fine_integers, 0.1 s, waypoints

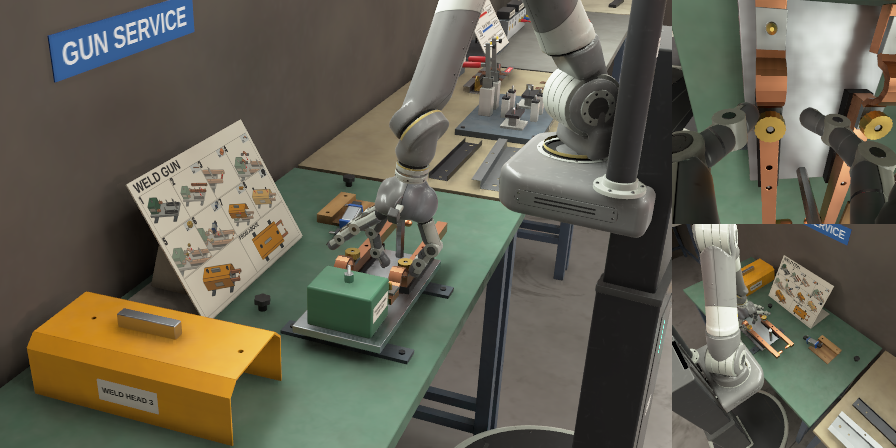R 296 298 109, 11 1 -99, 99 11 11, 38, tips 0 -36 177, 30 124 157, 0 25 178, -30 125 157. Base. Camera -300 1595 851, 45 -79 -42, -87 -49 0
29646,29801,10862,20499,22798,1169,3760,0,-3568,17713,3034,12429,15696,0,2523,17769,-3034,12484,15675,0,0,0

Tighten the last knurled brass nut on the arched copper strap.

28512,30061,10898,20380,22614,1556,2321,0,-2001,17378,3034,12432,15692,0,2536,17774,-3034,12488,15670,15,4,-1
